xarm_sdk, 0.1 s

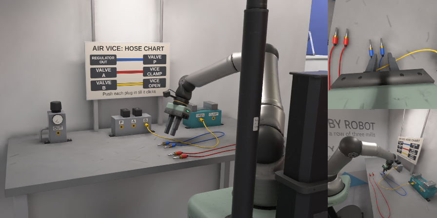R 553 61 55, -12 41 -90, 96 27 0, 29. Base. Camera -667 639 438, 89 -40 -20, -41 -91 2
arm.set_servo_cartesian([552.5, 60.6, 55.0, 180.0, -25.3, 105.7])
arm.set_gripper_position(221)
base.move(0.0, 0.0, 0.0)

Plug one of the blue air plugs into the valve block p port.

arm.set_servo_cartesian([552.4, 60.5, 53.2, 180.2, -25.5, 106.5])
base.move(0.2, 0.0, 0.0)
